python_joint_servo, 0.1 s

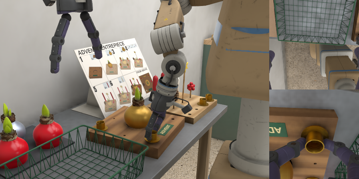R joints 78 -4 -122 100 -64 -32 105, 305 -76 62, 26 0 -97, 0 100 0, 22, tips 0 -19 145, 0 20 146. L joints 125 19 -114 106 -69 28 -95, 372 173 337, 0 0 -100, 0 -100 0, 126, tips 0 75 146, 0 -74 147. Torso joints 619. Base. Camera -11 650 464, 44 -84 -31, -89 -46 0
right.servo_j([1.366, -0.071, -2.138, 1.752, -1.126, -0.561, 1.828])
right.gripper.move(0.022)
right.move_thumb(0.000, -0.019, 0.145)
right.move_index(0.000, 0.020, 0.146)
left.servo_j([2.180, 0.327, -1.995, 1.848, -1.208, 0.489, -1.653])
left.gripper.move(0.126)
left.move_thumb(0.000, 0.075, 0.146)
left.move_index(0.000, -0.074, 0.147)
torso.move(0.619)
base.move(0.000, 0.000, 0.000)

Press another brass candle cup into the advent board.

right.servo_j([1.340, -0.072, -2.154, 1.714, -1.097, -0.572, 1.792])
right.gripper.move(0.007)
right.move_thumb(0.000, 0.001, 0.137)
right.move_index(0.000, -0.009, 0.133)
left.servo_j([2.179, 0.327, -1.995, 1.847, -1.208, 0.489, -1.654])
